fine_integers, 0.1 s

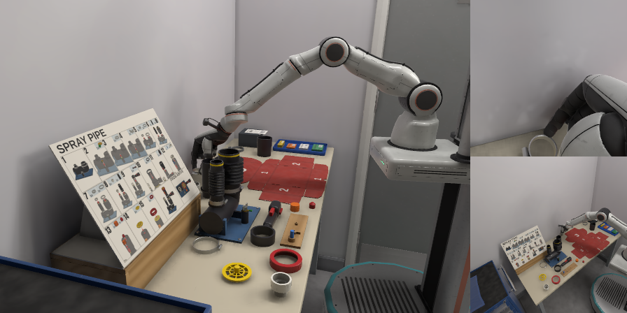R 882 -18 54, 24 20 -95, 63 -77 0, 22, tips 22 36 177, 22 96 178, 9 61 95, -14 57 85, -30 58 76. Base. Camera 563 1388 586, 11 -94 -32, -99 -12 1
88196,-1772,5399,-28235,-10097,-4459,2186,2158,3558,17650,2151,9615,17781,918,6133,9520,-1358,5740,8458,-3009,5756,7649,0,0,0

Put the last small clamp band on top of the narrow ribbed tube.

88210,-1813,5366,-28226,-10098,-4440,736,2206,4541,17441,2306,8582,17516,918,6176,9169,-1410,5822,8163,-2996,5839,7390,8,-6,0
